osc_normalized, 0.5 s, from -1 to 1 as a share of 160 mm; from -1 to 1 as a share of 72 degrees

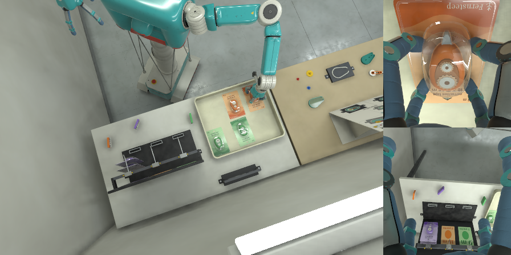R 332 -69 497, 0 0 -100, 0 100 0, 126, tips 0 -73 123, 72 0 123, 0 72 123, -72 0 123. L 191 684 21, 1 1 -100, -99 12 -1, 61, tips 0 37 123, 38 0 123, 0 -37 123, -37 0 122. Base. Camera 662 488 1201, -14 -5 -99, -38 93 0

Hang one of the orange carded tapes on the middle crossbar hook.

[0.000, 0.000, 0.000, 0.000, 0.000, 0.000, -1.00, 0.000, 0.000, 0.000, 0.000, 0.000, 0.000, 0.000, 0.000, 0.000, 0.000, 0.000, 0.000, 0.001, -0.001, 0.155, 0.000, 0.000, 0.000, 0.26, 0.000, 0.000, 0.000, 0.000, 0.000, 0.000, 0.000, -0.008, 0.004, -0.007, 0.000, 0.003, 0.000, 0.000, 0.000]
